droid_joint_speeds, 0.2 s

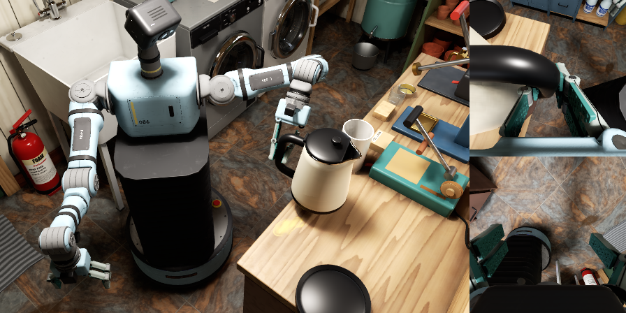R joints 70 0 46 0 -115 0, 553 -211 804, 0 0 -100, 0 -100 0, 120. L joints 38 99 115 -63 79 2, 351 348 1044, 56 -35 -75, -48 -88 4, 22. Torso joints 166. Camera 1079 146 1864, -67 7 -74, 10 99 0

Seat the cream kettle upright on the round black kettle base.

[0.00, 0.00, 0.00, 0.00, 0.00, 0.00, 0.00, 0.00, 0.00, 0.00, 0.00, 0.00, 0.00, 1.00, 0.000]
